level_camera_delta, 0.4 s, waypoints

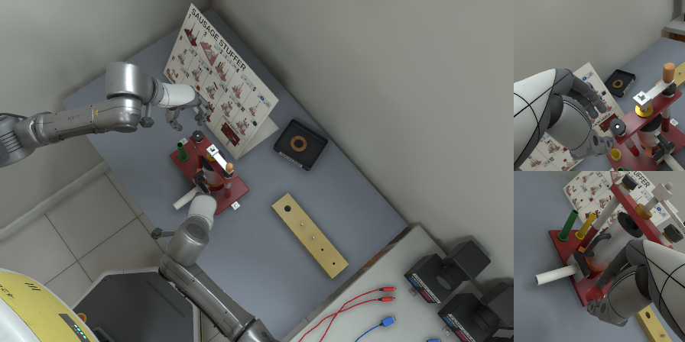R -80 1194 256, 0 100 1, 25 -1 97, 8, tips 16 34 133, 17 67 135, 7 49 67, -11 46 60. L -108 1022 458, 7 98 -18, -89 -2 -46, 37, tips 14 -24 134, 26 -78 135, 7 -78 135, -11 -44 71. Base. Camera 1340, 6 95 31, 100 -7 0

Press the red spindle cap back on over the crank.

R504405521500498499492t503532486i505469486m500500500r500500500 L464506559486522492501t500500500i500500500m500500500r500500500 B500500500
